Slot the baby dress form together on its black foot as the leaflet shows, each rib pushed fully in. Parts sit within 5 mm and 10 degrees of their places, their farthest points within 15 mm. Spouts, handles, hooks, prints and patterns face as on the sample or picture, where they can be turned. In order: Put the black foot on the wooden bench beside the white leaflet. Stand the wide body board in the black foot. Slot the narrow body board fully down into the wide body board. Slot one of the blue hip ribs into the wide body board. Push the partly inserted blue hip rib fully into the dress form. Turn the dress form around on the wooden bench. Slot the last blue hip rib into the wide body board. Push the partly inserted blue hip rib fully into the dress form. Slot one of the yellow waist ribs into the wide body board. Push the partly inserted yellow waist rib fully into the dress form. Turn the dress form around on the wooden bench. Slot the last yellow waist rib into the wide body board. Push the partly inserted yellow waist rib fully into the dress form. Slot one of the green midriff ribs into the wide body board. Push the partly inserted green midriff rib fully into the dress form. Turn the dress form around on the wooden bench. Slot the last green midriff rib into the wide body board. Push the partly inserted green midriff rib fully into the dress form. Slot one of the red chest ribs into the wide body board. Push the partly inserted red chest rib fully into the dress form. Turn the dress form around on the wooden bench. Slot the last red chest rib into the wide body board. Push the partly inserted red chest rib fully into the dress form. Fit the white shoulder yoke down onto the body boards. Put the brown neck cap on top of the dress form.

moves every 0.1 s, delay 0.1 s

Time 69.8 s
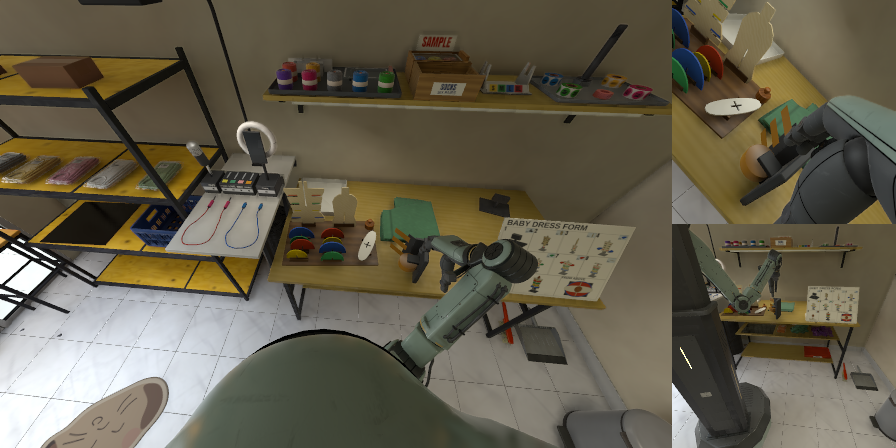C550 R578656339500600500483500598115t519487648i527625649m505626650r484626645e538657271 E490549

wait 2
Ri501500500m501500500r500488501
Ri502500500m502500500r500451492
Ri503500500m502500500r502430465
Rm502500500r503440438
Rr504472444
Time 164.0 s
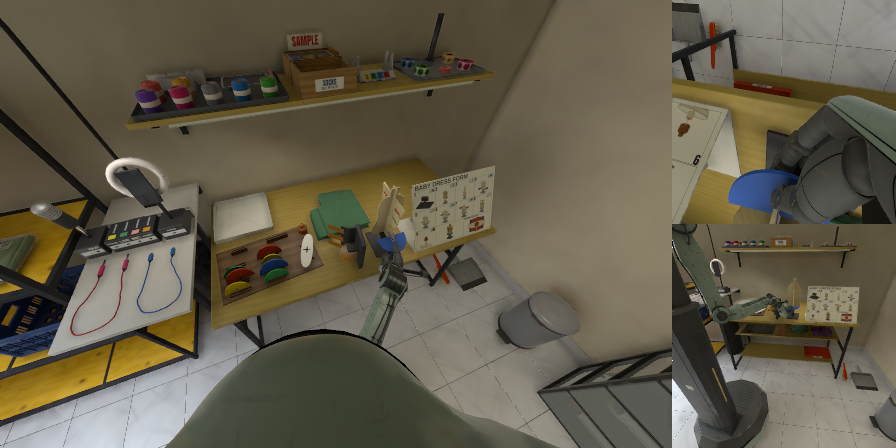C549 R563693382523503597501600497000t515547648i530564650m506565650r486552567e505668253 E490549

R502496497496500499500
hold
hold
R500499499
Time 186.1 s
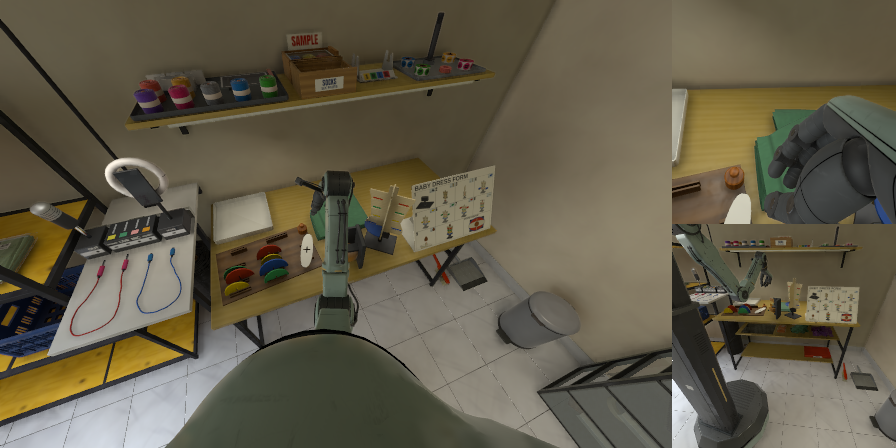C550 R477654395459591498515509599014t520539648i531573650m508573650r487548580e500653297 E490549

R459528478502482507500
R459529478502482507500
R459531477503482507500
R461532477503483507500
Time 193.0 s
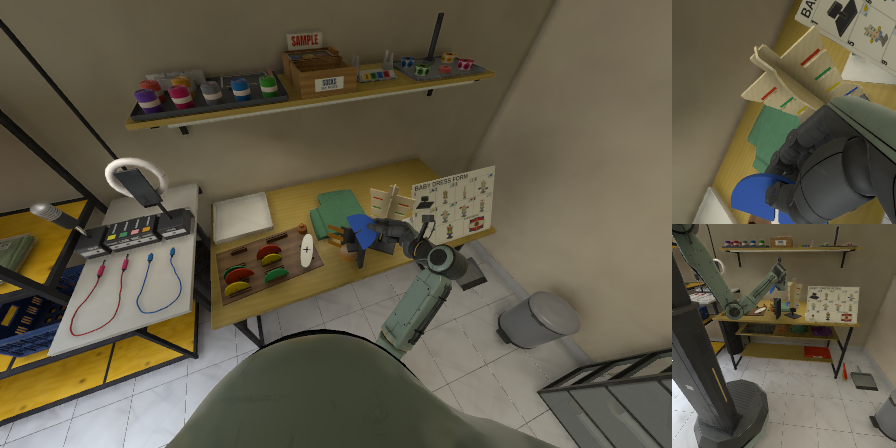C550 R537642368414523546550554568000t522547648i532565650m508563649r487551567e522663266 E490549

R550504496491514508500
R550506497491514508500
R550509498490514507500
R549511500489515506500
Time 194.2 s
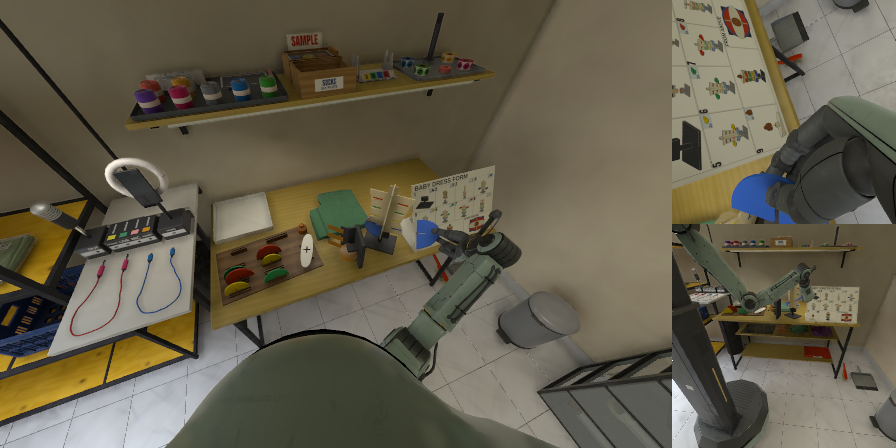C550 R593662377451542576562579496000t521547648i531565650m508563649r487551567e541652280 E490549

R492525533486511494500t500530486
R484523534486509494500
R481518530488507494500
R482513522492505495500
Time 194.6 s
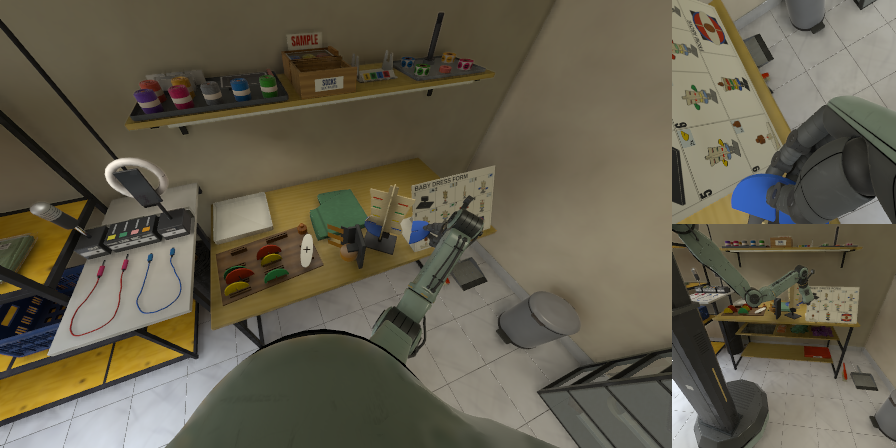C550 R589673390465560572566570472000t521547648i531565650m508564649r487551567e537648291 E490549

R488507511496503497500
hold
hold
hold
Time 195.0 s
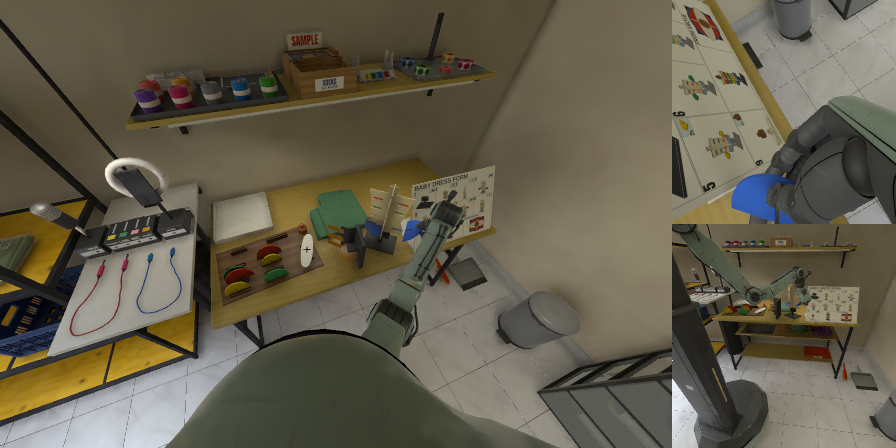C550 R586675393469564570567567468000t521547648i531565650m508564649r487551567e534648293 E490549

R500504503501499499500
R500507506502498497500
R499508507503498496500
R500507506503498496500
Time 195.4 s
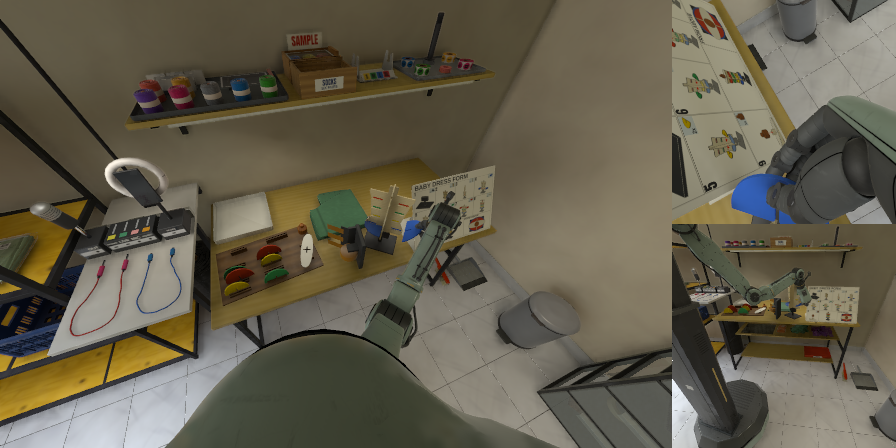C550 R586677395470563571570566471000t521547648i531565650m508564649r487551567e533649293 E490549

R500504503
hold
hold
R500502500501500501500
R500504500502500502500
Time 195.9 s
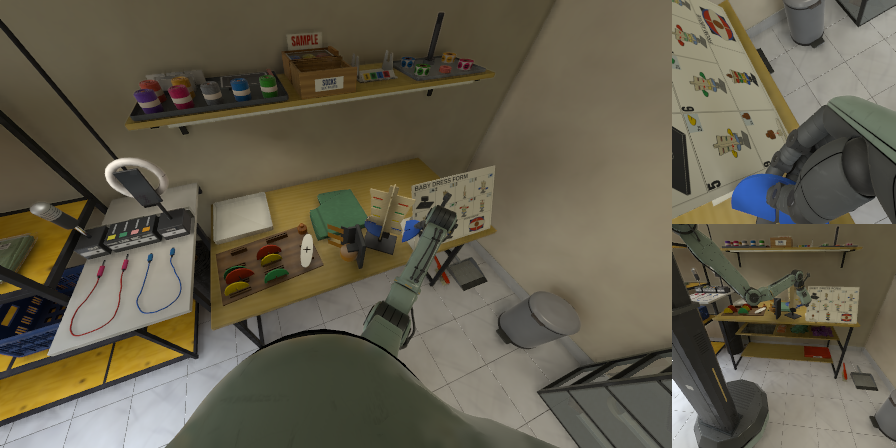C550 R586678396470563572571565473000t521547648i531565650m508564649r487551567e533649292 E490549

R497506501
R493507502
R491507503
R490505504499501499500
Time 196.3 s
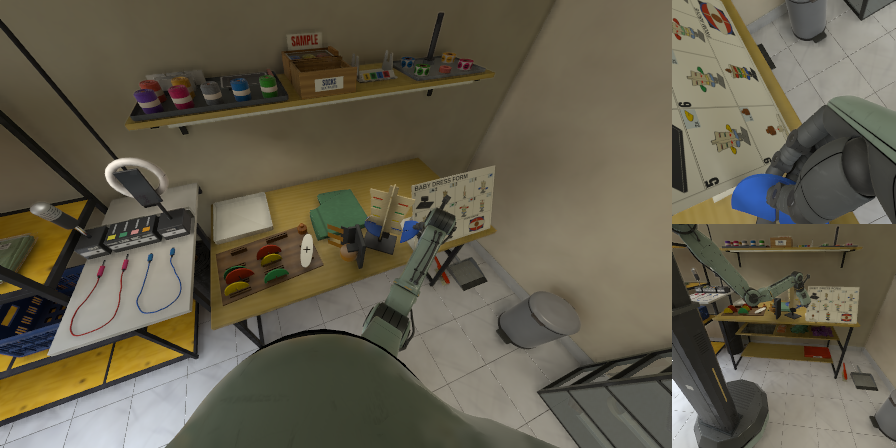C550 R585681397469561573570567474000t521547648i531565650m508564649r487551567e531650291 E490549

R490504504499500498500
R490505504
R493504503500500499500
Rt500529486i496483492m498487493
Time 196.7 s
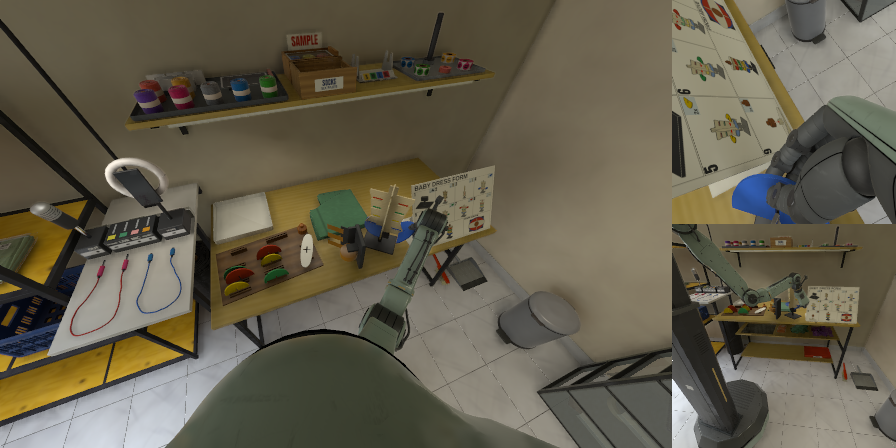C550 R581683398470562572571565473000t521547648i531565650m508564649r487551567e529651292 E490549

R497501501
hold
hold
R499502500500500501500
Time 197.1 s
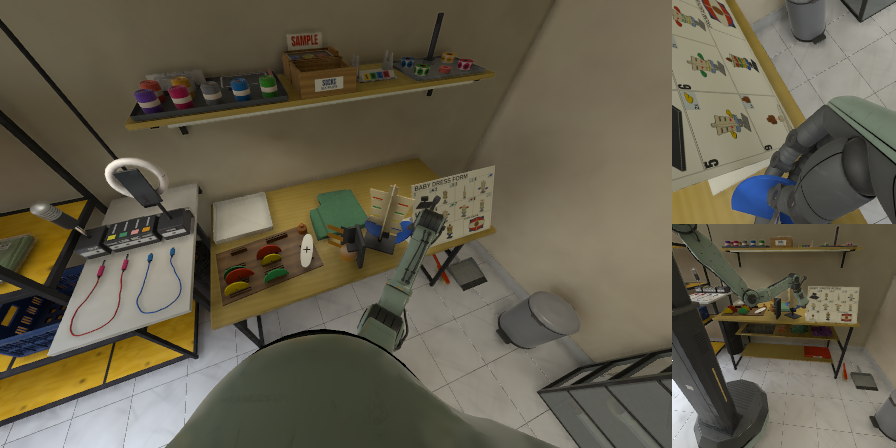C550 R580683399471562572572565473000t520546648i532564649m506564649r487551567e529651292 E490549

R498503501500501502500
R497504501500501503500
R496504501500501503500
R497503501500501503500
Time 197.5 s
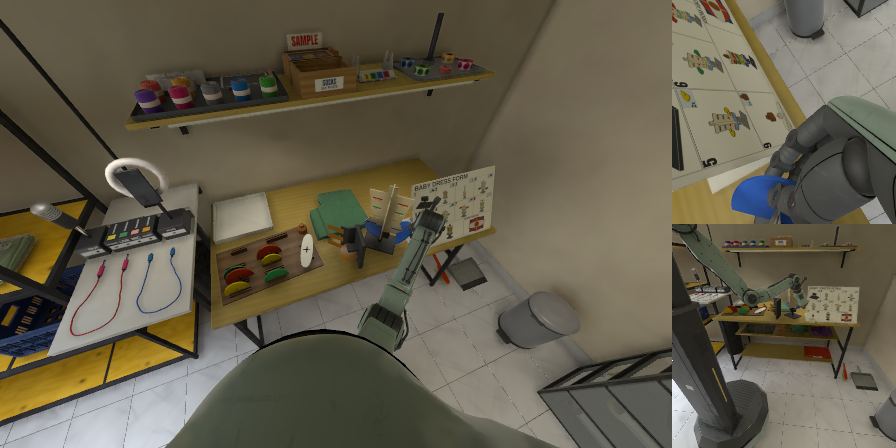C550 R580684399470561573569567473000t520546648i532563649m506564649r487551567e529651292 E490549

R496505502501501504500
R496506502503500508500
R497507501505500514500
R499507500506500516500
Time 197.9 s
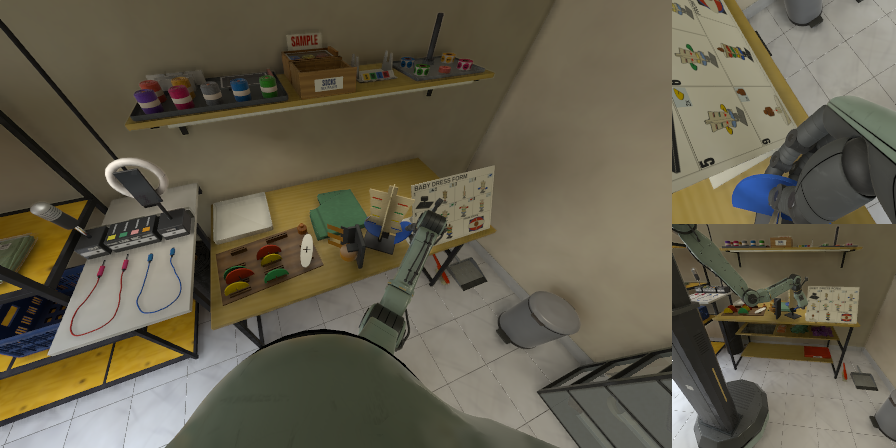C549 R579685399465556575562574474000t517547647i532563649m506565650r487551567e532650291 E490549

R501507500506500516500t505529487m501484491
R501507500506500516500
R500508500506499517500
R500509500506499516500t506529488m496485493
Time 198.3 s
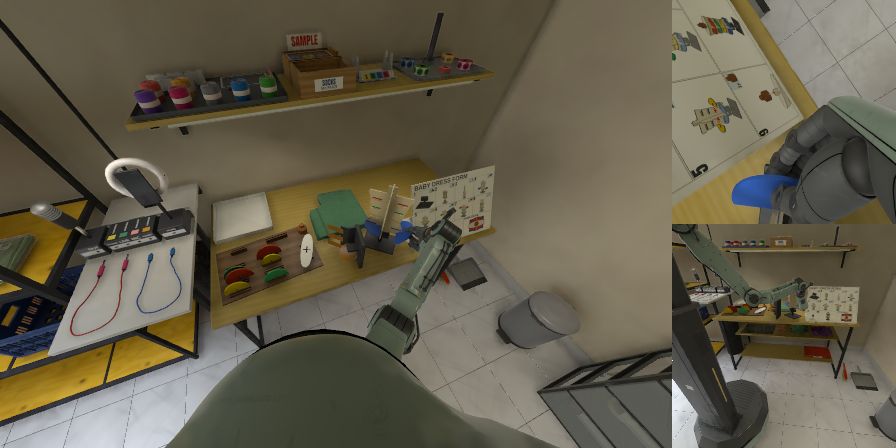C549 R579687399453539580542589481000t516547647i532561648m512566650r487551567e537649290 E490549

R500509500506500516500
R500508500507500516500t507530487i495487494m495485492
R499508501507500516500
R498508501506500516500t508530487m496483491
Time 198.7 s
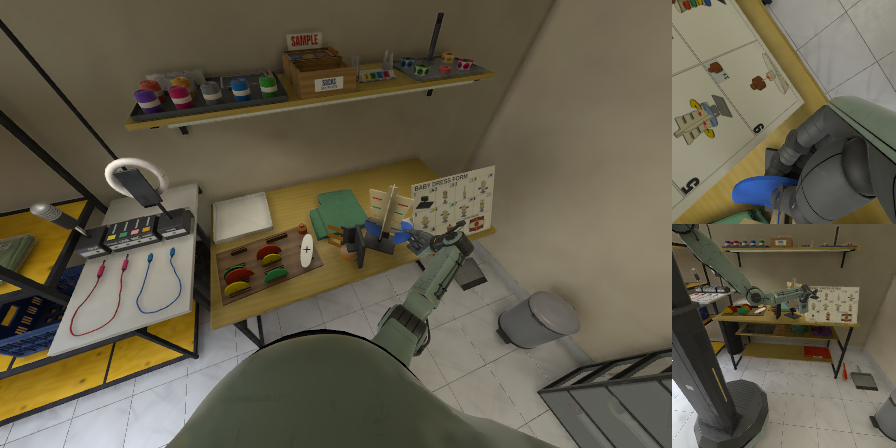C550 R580690399446518582519598491000t516547647i531562649m510566650r487551567e543646289 E490549

R497509501505500515500
R496510501503500510500
R497509500501500503500t510530487m500483491
R499503499499500497500
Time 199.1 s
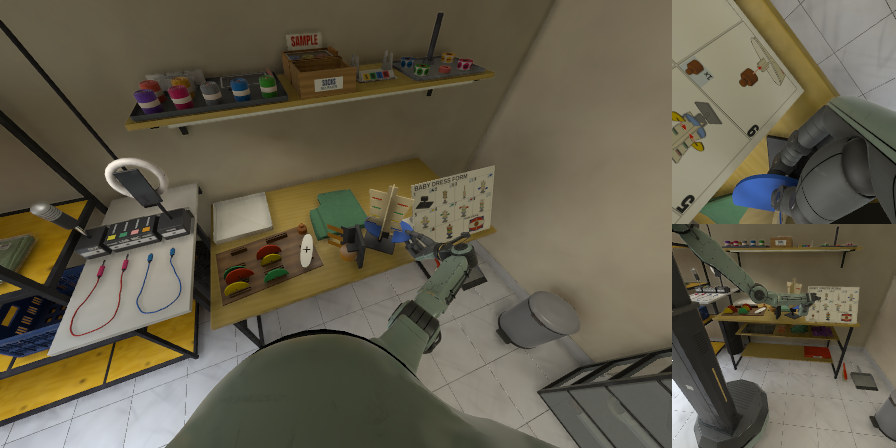C549 R579692399444503583501600497000t516547647i530563649m506565650r487551567e547643291 E490549

R502496499498500495500
R503495500498500496500
hold
hold
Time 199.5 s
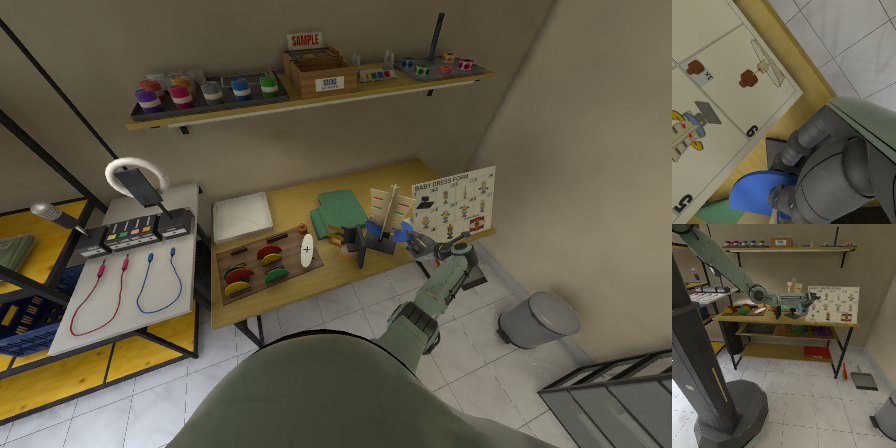C550 R580692398445508583506600495000t518547648i530563649m511564650r487551567e547644290 E490549

hold
hold
Rt504516495i499492497m498492496
Rt500501500i500499500m500499500
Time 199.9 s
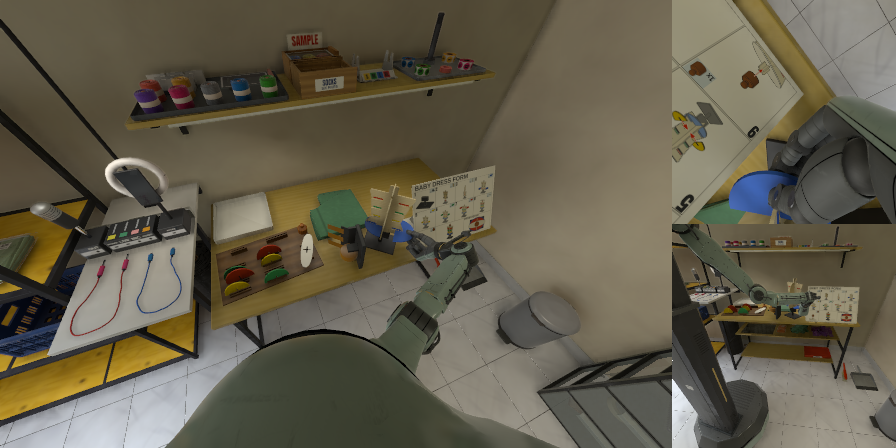C550 R580692399445508583507600495000t518546648i530564649m511565650r487551567e547644290 E490549

Rt500499500i500501500m500501500
hold
Rt500500499i499501499m500501499
Rt500500499
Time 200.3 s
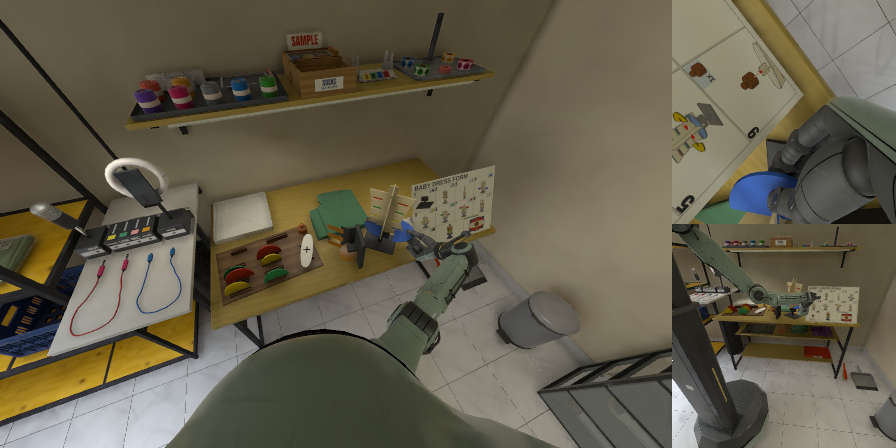C550 R581692399445508583507600495003t518544648i530566649m511567650r487551567e546644290 E490549

Rt500496500i500505500m500505500r500500501
Rt501494501i501507501m500507500r500498506
Ri501506501m499506500r500497508
Rt501498500m498502500r500497508
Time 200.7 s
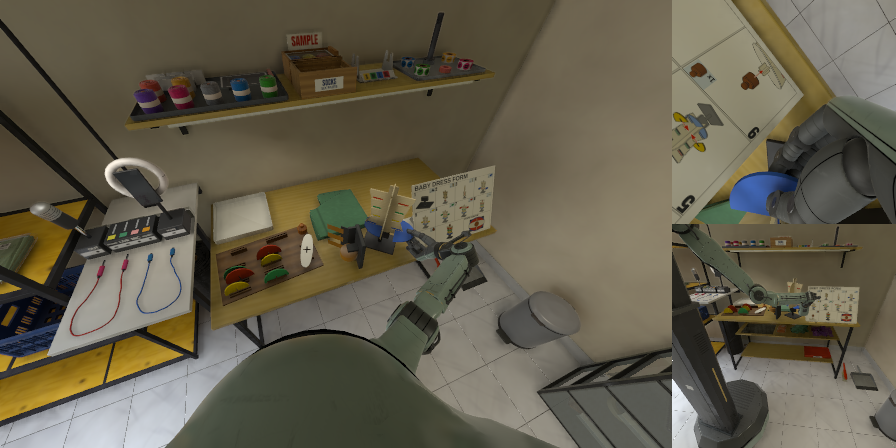C550 R581692399445508583507600495014t519539648i530572650m511573650r487549572e546644290 E490549

R503501498t501501500m498500500r500499507
R508501496m498500500
R516502495500500502500m499500500
R522503494500500504500r500500501
